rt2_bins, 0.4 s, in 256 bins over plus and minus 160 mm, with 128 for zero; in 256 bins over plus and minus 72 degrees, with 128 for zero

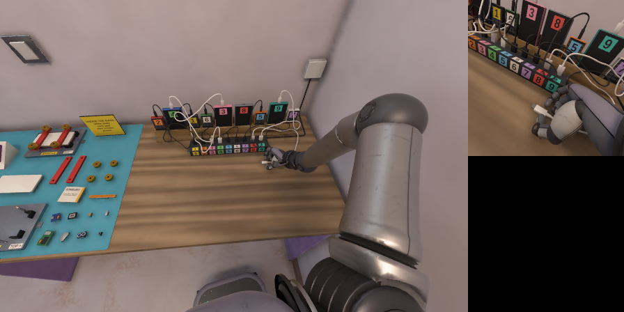R 514 -255 851, 13 47 -88, 98 -18 5, 9, tips 14 24 91, 15 55 91, 5 36 63, -8 34 55. Base. Head -15 53. Camera 122 -21 1485, 58 -15 -80, -26 -97 0

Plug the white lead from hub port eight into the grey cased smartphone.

0 128 128 126 128 128 128 239 128 131 128 128 125 127 128 128 128 128 128 128 128 128 128 128 128
